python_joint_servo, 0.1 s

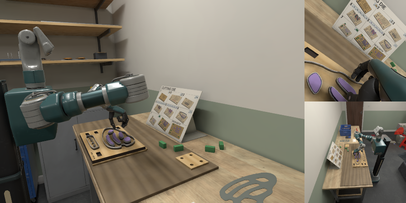R joints 101 23 -96 131 62 -95 109, 406 40 98, -1 -1 -100, 100 -3 -1, 33, tips 15 23 124, 23 71 125, 6 71 125, -10 40 66, -21 39 60. Torso joints 676. Base. Camera 104 -919 416, 47 86 -19, 87 -48 -5
arm.servo_j([1.762, 0.397, -1.670, 2.288, 1.089, -1.664, 1.910])
arm.gripper.move(0.033)
arm.move_thumb(0.015, 0.023, 0.124)
arm.move_index(0.023, 0.071, 0.125)
arm.move_middle(0.006, 0.071, 0.125)
arm.move_ring(-0.010, 0.040, 0.066)
arm.move_little(-0.021, 0.039, 0.060)
torso.move(0.676)
base.move(0.000, 0.000, 0.000)

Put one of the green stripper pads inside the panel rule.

arm.servo_j([1.758, 0.610, -1.696, 2.271, 1.034, -1.505, 1.651])
